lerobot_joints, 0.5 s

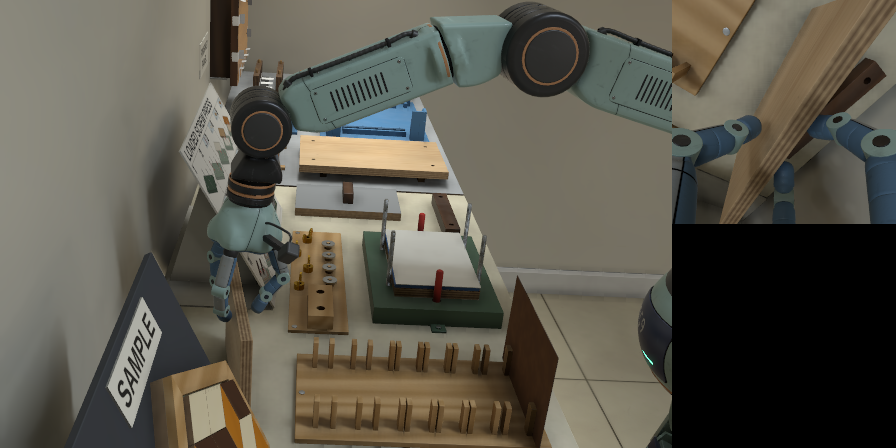R joints -14 63 47 -2 61 -3, 690 170 125, 10 1 -99, 95 31 10, 42, tips 0 -29 146, 25 14 146, -25 14 147. Torso joints 321. Base. Camera 473 1139 671, 9 -91 -40, -99 -12 7
{"j1.pos": -14.0, "j2.pos": 62.5, "j3.pos": 46.9, "j4.pos": -1.8, "j5.pos": 61.0, "j6.pos": -3.1, "grip.pos": 30, "thumb_x.pos": 0.0, "thumb_y.pos": -28.9, "thumb_z.pos": 146.3, "index_x.pos": 25.2, "index_y.pos": 14.4, "index_z.pos": 146.5, "middle_x.pos": -25.1, "middle_y.pos": 14.5, "middle_z.pos": 146.5, "t1.pos": 321.2, "forward.pos": 0.0, "left.pos": 0.0, "turn_left.pos": 0.0}

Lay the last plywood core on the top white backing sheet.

{"j1.pos": -14.0, "j2.pos": 62.6, "j3.pos": 46.9, "j4.pos": -1.8, "j5.pos": 60.8, "j6.pos": -3.1, "grip.pos": 11, "thumb_x.pos": 0.0, "thumb_y.pos": -15.2, "thumb_z.pos": 146.4, "index_x.pos": 14.0, "index_y.pos": 7.7, "index_z.pos": 146.6, "middle_x.pos": -14.3, "middle_y.pos": 8.1, "middle_z.pos": 146.9, "t1.pos": 321.2, "forward.pos": 0.0, "left.pos": 0.0, "turn_left.pos": 0.0}
